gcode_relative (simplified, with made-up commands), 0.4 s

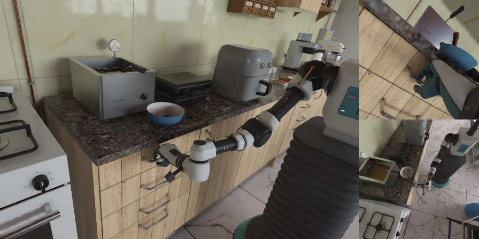R 577 -485 31, 0 -64 -77, 0 -77 64, 3, tips 14 34 124, 17 58 125, 6 45 64, -10 42 57, -22 41 52. Camera 1051 78 577, -65 -63 -43, -73 67 11

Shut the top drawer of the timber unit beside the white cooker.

G91 G1 X0.3 Y-0.7 Z-0.3 A0.0 B0.0 C0.0 S15.6
M100 (thumb) 0.5 -1.3 -0.1
M100 (index) -0.4 3.3 -0.2
M100 (middle) 0.1 1.2 6.9
M100 (ring) 0.0 -0.1 6.5
M100 (little) 0.8 -2.1 5.8
